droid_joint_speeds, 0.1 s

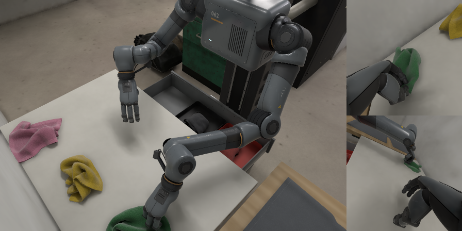R joints 17 31 -21 122 47 -83 -7, 518 -111 223, 0 0 -100, 62 78 0, 61, tips 17 8 124, 27 85 124, 6 86 125, -16 87 121. L joints 32 20 -21 77 9 -68 37, 700 225 142, 0 -1 -100, -98 -18 0, 6, tips 19 -42 118, 25 -61 122, 6 -68 123, -15 -69 121. Torso joints 637. Base. Camera 872 490 953, -46 -49 -74, -73 69 0

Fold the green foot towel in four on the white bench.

[0.00, 0.00, 0.00, -0.01, 0.00, 0.00, 0.00, 0.37, 0.000, 0.000, 0.000, 0.000, 0.000, 0.000, 0.000, 0.000, 0.000, 0.000, 0.000, 0.000, 0.00, 0.00, 0.00, -0.01, 0.00, 0.00, 0.00, 0.98, -0.009, 0.057, 0.028, 0.006, -0.031, 0.016, 0.000, -0.014, 0.006, 0.011, 0.017, 0.000, 0.000, 0.000, 0.000, 0.00]
